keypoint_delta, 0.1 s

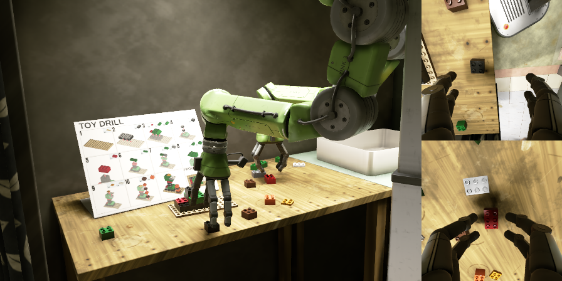R 197 371 1318, 0 100 0, 100 0 6, 48, tips 19 -32 146, 18 32 147, -18 31 146, -18 -32 146. L -16 357 893, -11 99 -4, 36 0 -93, 125, tips 18 69 148, 18 -71 147, -18 -72 147, -18 72 147. Base. Camera 427, -1 20 98, 100 4 0

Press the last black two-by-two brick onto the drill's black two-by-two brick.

R500500500505500500496500500t500500500i500500500m500500500r500500500 L500500500501500496498500505t500503499i500499500m500500500r500502500 B500500500
